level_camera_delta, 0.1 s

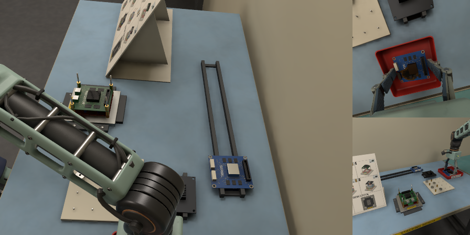R 8 653 212, 2 100 1, 100 -2 -4, 100. Base. Camera 675, 7 73 68, 100 -9 0

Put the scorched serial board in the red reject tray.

R500500500500500500504 B500500500
